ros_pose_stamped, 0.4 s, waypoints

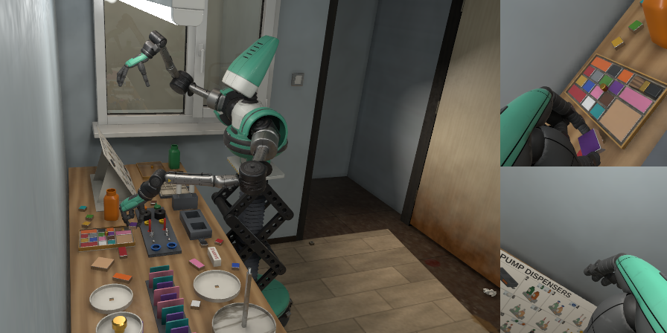R 501 -202 522, 0 0 -100, 100 -1 0, 96, tips 15 -12 123, 21 106 124, 4 106 125, -13 107 122, -28 104 102. L 560 308 109, -5 -1 -100, -94 35 4, 14, tips 15 -26 124, 16 -64 125, 6 -45 63, -10 -41 57, -22 -42 51. Base. Camera 700 1792 933, -34 -87 -36, -94 33 9
right_pose: {position: {x: 0.5005, y: -0.2019, z: 0.5221}, orientation: {x: -0.710, y: -0.704, z: 0.001, w: 0.001}}
right_gripper: {position: 0.0960}
right_thumb: {thumb_x: 0.0149, thumb_y: -0.0121, thumb_z: 0.1231}
right_index: {index_x: 0.0211, index_y: 0.1057, index_z: 0.1242}
right_middle: {middle_x: 0.0040, middle_y: 0.1063, middle_z: 0.1253}
right_ring: {ring_x: -0.0125, ring_y: 0.1067, ring_z: 0.1216}
right_little: {little_x: -0.0281, little_y: 0.1044, little_z: 0.1022}
left_pose: {position: {x: 0.5604, y: 0.3077, z: 0.1092}, orientation: {x: 0.571, y: -0.821, z: -0.010, w: 0.021}}
left_gripper: {position: 0.0135}
left_thumb: {thumb_x: 0.0151, thumb_y: -0.0257, thumb_z: 0.1242}
left_index: {index_x: 0.0160, index_y: -0.0637, index_z: 0.1255}
left_middle: {middle_x: 0.0063, middle_y: -0.0447, middle_z: 0.0633}
left_ring: {ring_x: -0.0097, ring_y: -0.0415, ring_z: 0.0567}
left_little: {little_x: -0.0219, little_y: -0.0416, little_z: 0.0509}
base: {forward: 0.0000, left: 0.0000, turn_left: 0.000}

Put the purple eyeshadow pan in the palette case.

right_pose: {position: {x: 0.5007, y: -0.2018, z: 0.5222}, orientation: {x: -0.710, y: -0.704, z: 0.001, w: 0.000}}
right_thumb: {thumb_x: 0.0149, thumb_y: -0.0120, thumb_z: 0.1231}
left_pose: {position: {x: 0.5187, y: 0.1847, z: 0.1133}, orientation: {x: 0.458, y: -0.888, z: -0.021, w: 0.038}}
left_gripper: {position: 0.0000}
left_thumb: {thumb_x: 0.0171, thumb_y: -0.0377, thumb_z: 0.1212}
left_index: {index_x: 0.0174, index_y: -0.0525, index_z: 0.1223}
left_middle: {middle_x: 0.0063, middle_y: -0.0449, middle_z: 0.0631}
left_ring: {ring_x: -0.0107, ring_y: -0.0425, ring_z: 0.0557}
left_little: {little_x: -0.0216, little_y: -0.0418, little_z: 0.0504}
